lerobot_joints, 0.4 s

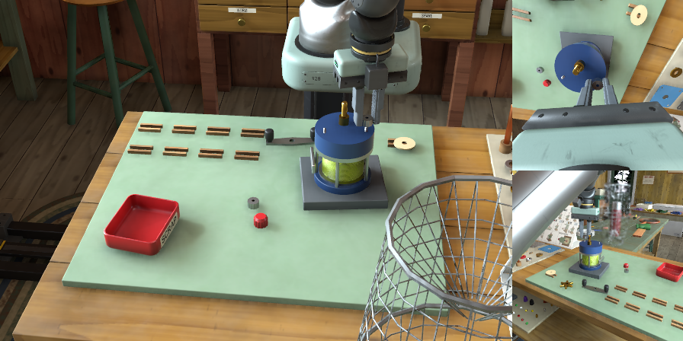R joints 30 47 68 83 -43 79 -158, 599 95 171, 0 0 -100, -30 95 0, 19. Torso joints 436. Base. Camera 1685 81 855, -79 -13 -59, -14 99 -3
{"j1.pos": 30.1, "j2.pos": 46.5, "j3.pos": 67.6, "j4.pos": 83.3, "j5.pos": -43.3, "j6.pos": 78.6, "j7.pos": -157.9, "grip.pos": 17, "t1.pos": 436.2, "forward.pos": 0.0, "left.pos": 0.0, "turn_left.pos": 0.0}

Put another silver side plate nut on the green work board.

{"j1.pos": 23.6, "j2.pos": 47.8, "j3.pos": 63.9, "j4.pos": 74.9, "j5.pos": -42.2, "j6.pos": 81.8, "j7.pos": -150.0, "grip.pos": 0, "t1.pos": 436.1, "forward.pos": 0.0, "left.pos": 0.0, "turn_left.pos": 0.0}
